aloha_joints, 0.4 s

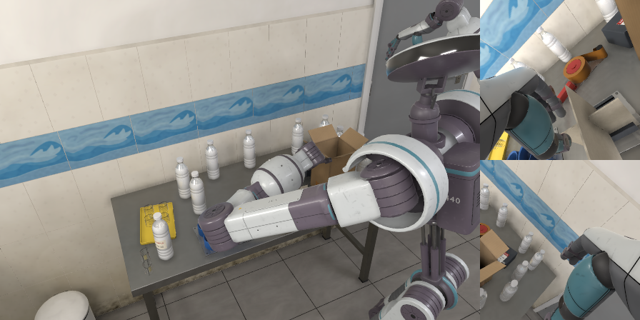R joints 3 75 61 120 87 -106 17, 400 -567 1390, 0 -1 -100, 100 0 0, 119, tips 21 -14 152, 30 130 154, 6 130 155. L joints 73 36 -83 130 24 -93 68, 533 9 976, 9 16 -98, -96 28 -4, 31, tips 21 -32 153, 30 -83 155, 6 -83 154. Torso joints 544. Base. Camera -295 951 1942, 64 -54 -55, -67 -74 -5
[1.273, 0.635, -1.455, 2.268, 0.417, -1.624, 1.187, 0.26, 0.021, -0.032, 0.153, 0.030, -0.083, 0.155, 0.006, -0.083, 0.154, 0.050, 1.313, 1.062, 2.097, 1.525, -1.858, 0.305, 1.00, 0.021, -0.014, 0.152, 0.030, 0.130, 0.154, 0.006, 0.130, 0.155, 0.544, 0.000, 0.000, 0.000]

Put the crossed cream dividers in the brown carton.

[1.248, 0.632, -1.470, 2.249, 0.384, -1.604, 1.188, 0.20, 0.021, -0.037, 0.153, 0.030, -0.078, 0.155, 0.006, -0.079, 0.154, 0.049, 1.313, 1.061, 2.097, 1.525, -1.857, 0.305, 1.00, 0.021, -0.014, 0.152, 0.030, 0.130, 0.154, 0.006, 0.130, 0.155, 0.544, 0.000, 0.000, 0.000]
